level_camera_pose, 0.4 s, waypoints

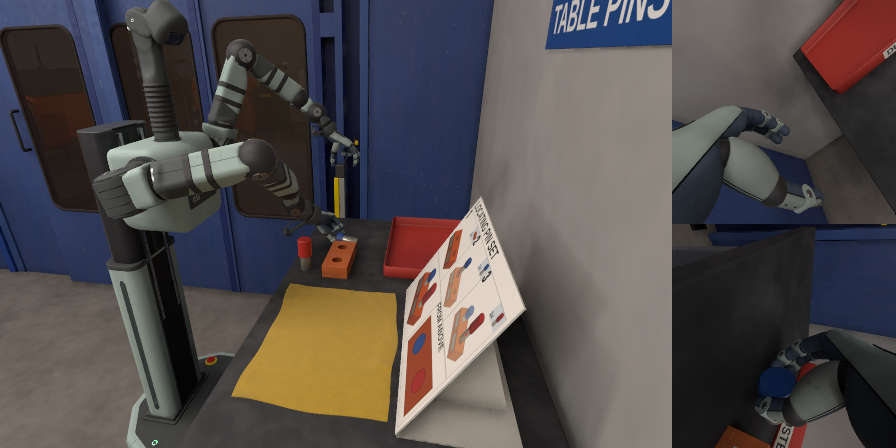R -5 538 1125, 62 76 -20, 29 1 96, 31, tips 13 16 104, 20 58 106, 5 62 104, -9 34 53. L 20 351 1357, -1 100 0, -100 -1 0, 63, tips 13 -1 105, 20 -77 105, 5 -77 105, -8 -34 55. Base. Camera 557, -1 40 92, 100 3 0
R499635531562576480529501596031t500500500i500500500m500500500r500500500 L505588589499600500400499500063t500500500i500500500m500500500r500500500 B500500500

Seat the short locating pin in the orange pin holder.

R499632531562576481529501596015t502526493i498484495m500489497r500500498 Lt500500499
